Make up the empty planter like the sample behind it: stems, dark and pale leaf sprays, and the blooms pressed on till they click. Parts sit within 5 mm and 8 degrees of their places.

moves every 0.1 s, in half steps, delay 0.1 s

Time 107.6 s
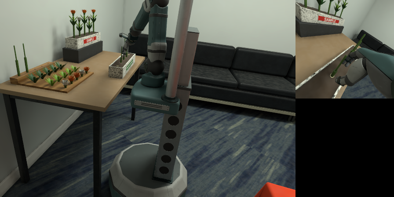C524 R464587638474597501489496599046t515516624i523577626m507577625e514491542

R413464468500478500500
R401482458500474500500
R394498454500472500500
R393506452500474500500
R393512450500474500500
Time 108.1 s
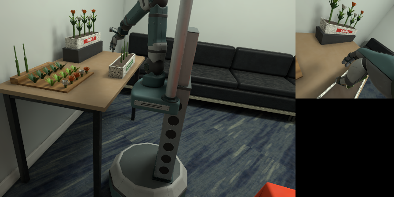C524 R441580628476597496468496595046t515516624i523577626m507577625e513491541

R393512450500474500500
R392516448500476500500
R392518448500476502500
R392518446500476502500
R394518446500478502500
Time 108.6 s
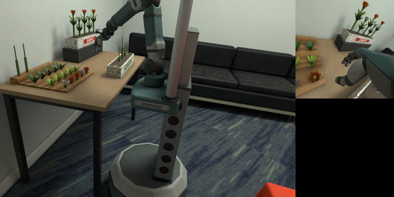C524 R412584615478597490446496584046t515516624i523577626m507577625e502493547

R396520445500478502500
R397520443500478502500
R397518443500480502500
R397516443500480502500
R397516443500482500500
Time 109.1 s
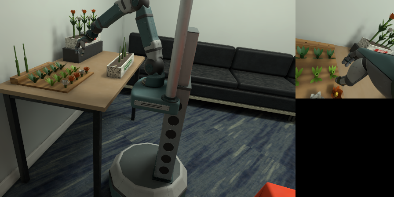C524 R386589601480597487431496572046t515516624i523577626m507577625e487498551

R399516442500482500500
R399518442500482502500
R399518442500484502500
R401516442500484502500
R401516442500486502500
